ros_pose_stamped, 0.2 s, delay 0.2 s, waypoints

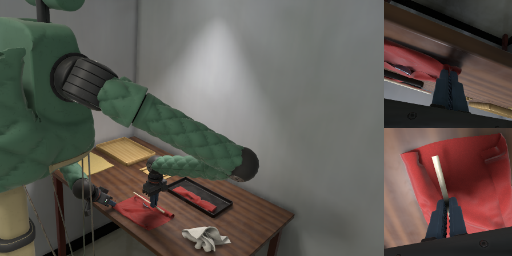R 475 -121 55, 0 0 -100, -100 -1 0, 6. L 351 34 32, 73 1 -68, -11 99 -10, 2. Base. Camera -443 -1088 957, 71 60 -35, 67 -74 9
right_pose: {position: {x: 0.4753, y: -0.1209, z: 0.0552}, orientation: {x: -0.712, y: 0.702, z: 0.000, w: 0.002}}
right_gripper: {position: 0.0062}
left_pose: {position: {x: 0.3514, y: 0.0343, z: 0.0318}, orientation: {x: -0.069, y: 0.914, z: -0.025, w: 0.399}}
left_gripper: {position: 0.0022}
base: {forward: 0.0000, left: 0.0000, turn_left: 0.000}

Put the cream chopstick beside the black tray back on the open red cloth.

right_pose: {position: {x: 0.4686, y: -0.1135, z: 0.0292}, orientation: {x: -0.728, y: 0.685, z: 0.004, w: 0.000}}
right_gripper: {position: 0.0055}
left_pose: {position: {x: 0.3507, y: 0.0340, z: 0.0317}, orientation: {x: -0.067, y: 0.916, z: -0.025, w: 0.394}}
left_gripper: {position: 0.0030}
